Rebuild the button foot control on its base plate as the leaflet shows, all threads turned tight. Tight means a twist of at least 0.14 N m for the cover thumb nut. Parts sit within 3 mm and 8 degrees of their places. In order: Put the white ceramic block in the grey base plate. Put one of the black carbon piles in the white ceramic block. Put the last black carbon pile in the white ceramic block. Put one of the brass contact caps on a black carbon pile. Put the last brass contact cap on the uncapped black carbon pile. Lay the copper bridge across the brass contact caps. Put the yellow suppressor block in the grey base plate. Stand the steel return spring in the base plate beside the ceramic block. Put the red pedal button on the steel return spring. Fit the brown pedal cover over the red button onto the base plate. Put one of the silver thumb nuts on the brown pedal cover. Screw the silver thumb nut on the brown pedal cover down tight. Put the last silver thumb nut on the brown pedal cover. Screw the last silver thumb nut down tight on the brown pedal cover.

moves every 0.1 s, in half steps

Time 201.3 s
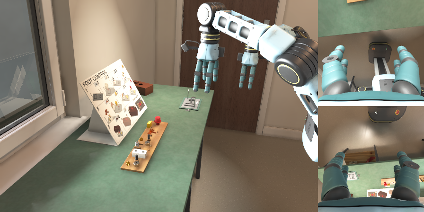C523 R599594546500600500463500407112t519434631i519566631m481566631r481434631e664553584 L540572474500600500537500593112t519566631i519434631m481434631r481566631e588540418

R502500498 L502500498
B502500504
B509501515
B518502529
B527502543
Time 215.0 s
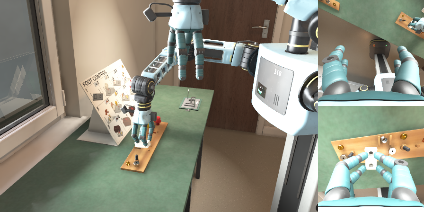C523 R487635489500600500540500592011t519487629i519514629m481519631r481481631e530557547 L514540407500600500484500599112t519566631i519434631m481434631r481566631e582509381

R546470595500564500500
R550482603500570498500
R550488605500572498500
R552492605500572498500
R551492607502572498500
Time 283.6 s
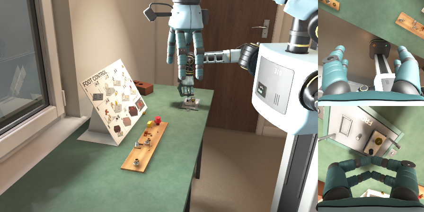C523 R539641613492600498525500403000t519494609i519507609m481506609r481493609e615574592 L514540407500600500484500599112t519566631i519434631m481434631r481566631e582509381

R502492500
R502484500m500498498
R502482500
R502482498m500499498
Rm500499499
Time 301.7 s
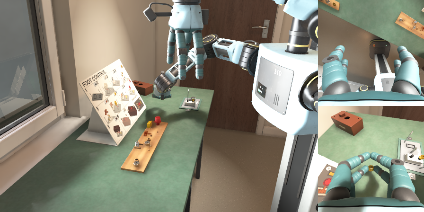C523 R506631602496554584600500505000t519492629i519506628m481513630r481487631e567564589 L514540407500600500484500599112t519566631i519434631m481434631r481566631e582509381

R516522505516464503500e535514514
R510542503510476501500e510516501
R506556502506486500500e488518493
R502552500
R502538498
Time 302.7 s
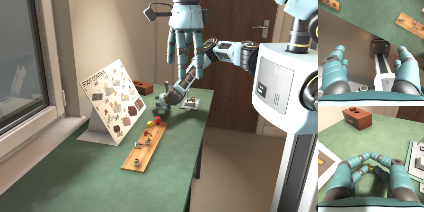C523 R508643603480547586597500523000t519492629i519506628m481513630r481487631e568568589 L514540407500600500484500599112t519566631i519434631m481434631r481566631e582509381

hold
hold
R502504500
R502512500
R502516500
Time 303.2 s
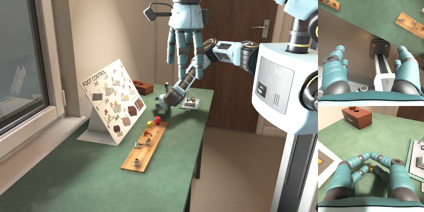C523 R508644603480547586597500523000t519492629i519506628m481513630r481487631e567568589 L514540407500600500484500599112t519566631i519434631m481434631r481566631e582509381

R502516498r500510496
R502510498t500498500i500502500m500495498r500506497
Rt500491502i500510502m500503500r500498499
Rt500488502i500515503m500508501r500492500
Rt500489502i500514503m500509501r500492501
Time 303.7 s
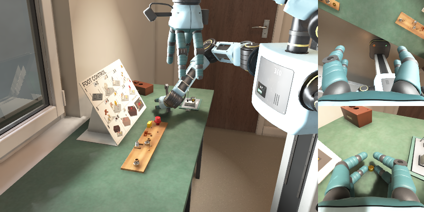C523 R508646602480547586597500523016t519483630i519515630m481517630r481483630e566569588 L514540407500600500484500599112t519566631i519434631m481434631r481566631e582509381

Rr500493501
Rm500503501
Rr500499500
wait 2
R503488490
R507478480
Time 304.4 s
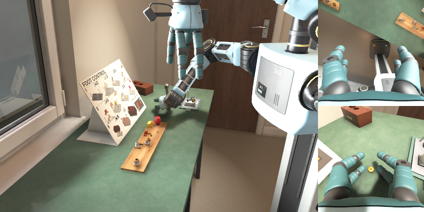C523 R508645602480547586597500523026t519479631i519521631m481522631r481479631e566569588 L514540407500600500484500599112t519566631i519434631m481434631r481566631e582509381

R506468472496502498500
R506466472490506497500t500494500i500506500m500506500r500494500
R501472480478514495500t500493500i500507500r500493500
R496480492468520494500r500494500
R490488501456526495500
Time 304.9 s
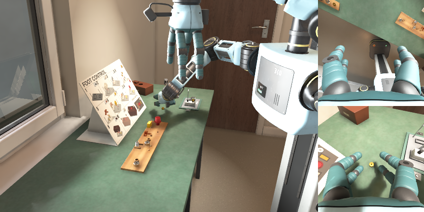C523 R509640597489560580599500514039t519472631i519527631m481527632r481473631e568567590 L514540407500600500484500599112t519566631i519434631m481434631r481566631e582509381

R488490503448532495500
R488490503444534497500
R490490503442534502500
R490490503440534506500
R492490502440534508500
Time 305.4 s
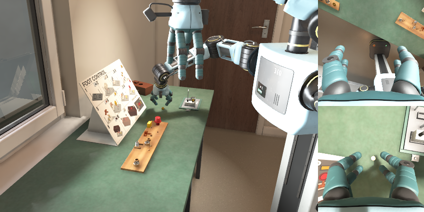C523 R506639598505588548599500489040t519472631i519528631m481527631r481472631e572565591 L514540407500600500484500599112t519566631i519434631m481434631r481566631e582509381

R494494500442534510500
R496498500447534511500
R500504502453534513500
R504508502461532514500
R508510502469528514500
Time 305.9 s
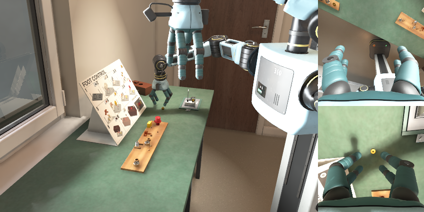C523 R505640597504599511593500464040t519472631i519528631m481527631r481472631e576564593 L514540407500600500484500599112t519566631i519434631m481434631r481566631e582509381

R508508502477522511500
R506506502482516507500
R504504500488510505500
hold
hold
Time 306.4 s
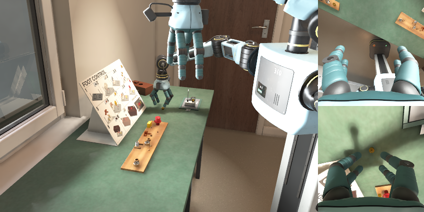C523 R506642597500600500589500455040t519472631i519528631m481527631r481472631e579564594 L514540407500600500484500599112t519566631i519434631m481434631r481566631e582509381

hold
Rm500501500
Rt500495502i500506502m500506501r500494502
Rt500482503i500518503m500518502r500482503
Rt500471502i500529502m500530502r500471502
Rt500469499i500531499m500533499r500469499
Rt500478497i500524497m500525497r500475497
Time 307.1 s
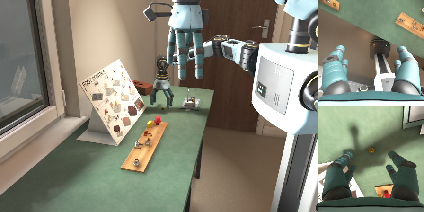C523 R506642597500600500589500455090t519446634i519552634m481552634r481449634e580564594 L514540407500600500484500599112t519566631i519434631m481434631r481566631e582509381

Rt500488497
Ri500507498r500493498
hold
R502496498
R502490498500502500500
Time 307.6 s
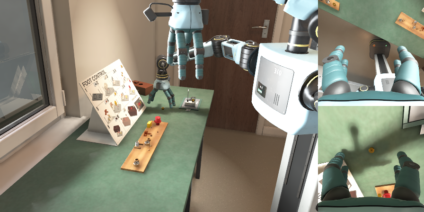C523 R506642597500600500589500455112t519434631i519566631m481566631r481434631e580564594 L514540407500600500484500599112t519566631i519434631m481434631r481566631e582509381

R502482500500504500500
R500482500500512500500
R500486500500522500500t500506500i500494500m500494500r500506500
R496496500498534502500t500513500i500488500m500488500r500512500
R496504502498546502500i500488500m500488500r500512500
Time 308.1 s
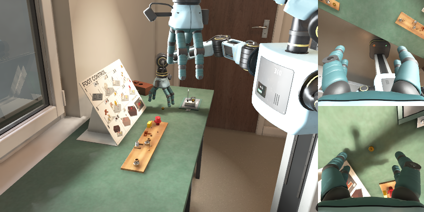C523 R506639598500600499582500442100t519442631i519559631m481559631r481441631e580564594 L514540407500600500484500599112t519566631i519434631m481434631r481566631e582509381

R496512502498554502500t500512500i500489500m500488500r500511500
R496516504498560502500t500512499i500489500m500489500r500511500
R496518504498558502500t500512494i500489497m500488496r500511497
R496516504500554502500t500513488i500489492m500488491r500511493
R498516504500546502500t500516482i500487486m500486485r500513486
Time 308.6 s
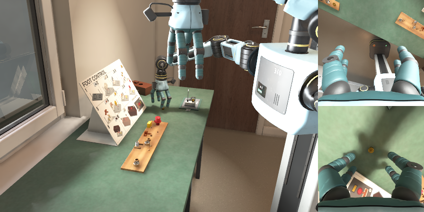C523 R504643599498600499550500414065t519461623i519542628m481541627r481457628e578565593 L514540407500600500484500599112t519566631i519434631m481434631r481566631e582509381

R498514504500540502500t500514485i500484483m500485483r500516483
R500516502500532502500t500510489i500486485m500487486r500514485
R500518502500524502500t500509494i500490489m500490490r500510489
R502518500500514502500t500507497i500491493m500491494r500509493
R502516500t500504499i500492497m500493497r500508496
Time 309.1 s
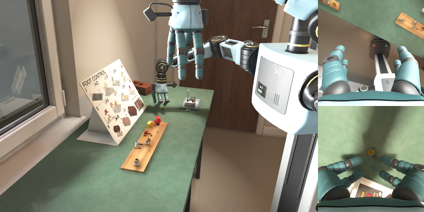C523 R504647599497600499532500405031t519478609i519525610m481524610r481475610e577565593 L514540407500600500484500599112t519566631i519434631m481434631r481566631e582509381

R502512498t500503500i500497499m500497499r500503499
Rt500501500i500499500r500501500
R502500500500500500500t500503499i500497498m500497498r500503498
R502498500t500501500i500499500m500499500r500501500
Rt500502499i500497498m500497498r500503498
Rt500499501i500499501m500499501r500501501
Rt500499500
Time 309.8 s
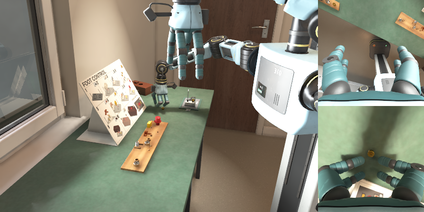C523 R504649599497600499531500405023t519480609i519520609m481520609r481480609e577565593 L514540407500600500484500599112t519566631i519434631m481434631r481566631e582509381

Ri500500501m500500501r500500501
R502506498
R502514500
R502524500
R500530500
R502526498
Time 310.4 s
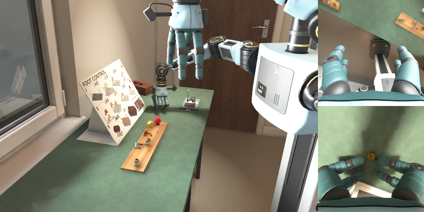C523 R504653600497600499532500405024t519480609i519520609m481520609r481480609e575566592 L514540407500600500484500599112t519566631i519434631m481434631r481566631e582509381

R502518498
R502508498
hold
R502502500
Rt500505500i500495500m500495500r500505500
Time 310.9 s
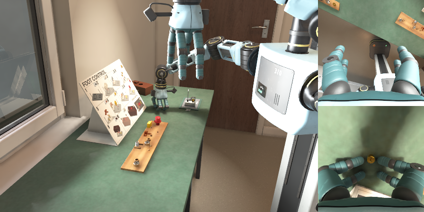C523 R504655599497600499531500405024t519480609i519520609m481520609r481480609e574566592 L514540407500600500484500599112t519566631i519434631m481434631r481566631e582509381

hold
Rm500495500r500505500
Rt500504501i500496501m500495500r500505500
Rt500504501i500496501m500495500r500505500
Rt500499501i500501501m500495500r500505500
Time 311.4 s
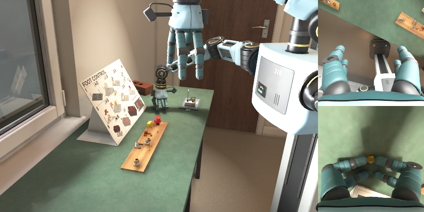C523 R504655600497600499532500405012t519486609i519514609m481512609r481487609e574566592 L514540407500600500484500599112t519566631i519434631m481434631r481566631e582509381

Rm500495500r500505500
Rm500495500r500505500
Rm500495500r500505500
Rm500495500r500505500
Rt500501500i500498500m500499499r500501499
Ri500497499m500499498r500501498
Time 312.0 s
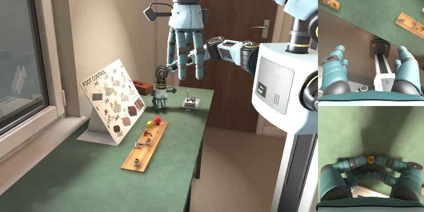C523 R504655599497600499531500405013t519485608i519515608m481507610r481493610e574566592 L514540407500600500484500599112t519566631i519434631m481434631r481566631e582509381

Rt500502499r500501497
Ri500497499m500498498r500502498
hold
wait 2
Rt500502500
R502494500
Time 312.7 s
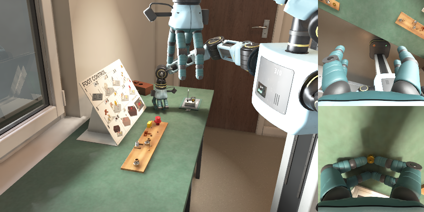C523 R504655600497600499532500405011t519486608i519513608m481507608r481493608e574566592 L514540407500600500484500599112t519566631i519434631m481434631r481566631e582509381

R502486500i500498500m500499499
R504472500
R512460501i500498499
R537452512500502500500
R566450524500504500500
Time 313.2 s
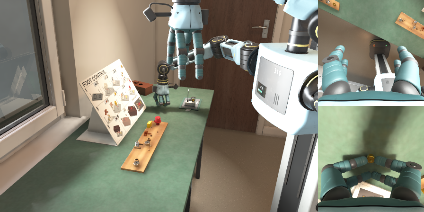C523 R506650600497600499531500405012t519486609i519514609m481507608r481493608e578565593 L514540407500600500484500599112t519566631i519434631m481434631r481566631e582509381

R594452536500506500500
R609458541500506500500
R615462541e611490505
R611468539500504498500e604492498
R596476536500504498500e586496491
